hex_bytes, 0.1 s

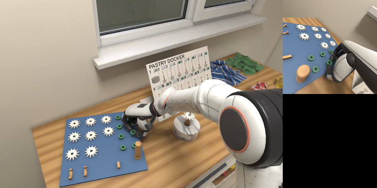R -7 700 540, -8 99 -7, -79 -2 62, 8, tips 25 44 154, 25 86 156, 9 61 92, -14 58 82, -30 58 74. Base. Camera 725, 3 65 76, 100 -4 0

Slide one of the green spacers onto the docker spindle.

7C67B67017FB80A847FFF80080080080080080080080D7FB8008008007FD8087F4800800800
